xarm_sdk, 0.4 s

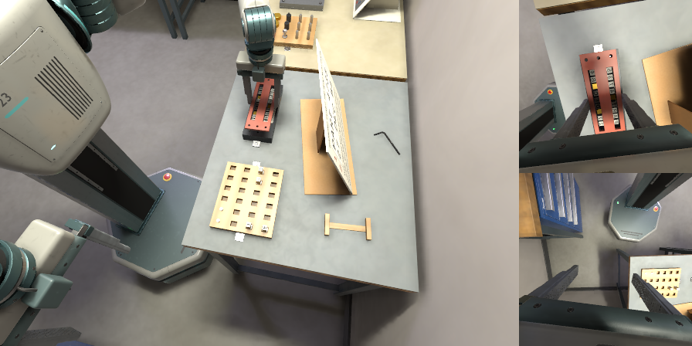R 393 -260 1074, 0 0 -100, 0 100 0, 128. L 434 368 870, 0 0 -100, 98 18 0, 76. Base. Camera 677 -181 1540, -21 40 -89, 93 37 -5
right.set_servo_cartesian([393.0, -259.9, 1074.1, -179.9, -0.1, 180.0])
right.set_gripper_position(850)
left.set_servo_cartesian([434.4, 367.9, 870.1, 179.9, 0.2, 100.3])
left.set_gripper_position(502)
base.move(0.0, 0.0, 0.0)

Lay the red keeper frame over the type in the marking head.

right.set_servo_cartesian([393.2, -260.3, 1073.9, -180.0, -0.1, 180.0])
left.set_servo_cartesian([432.5, 370.8, 868.6, 179.9, 0.1, 100.2])
left.set_gripper_position(425)
base.move(0.1, -0.1, 0.0)
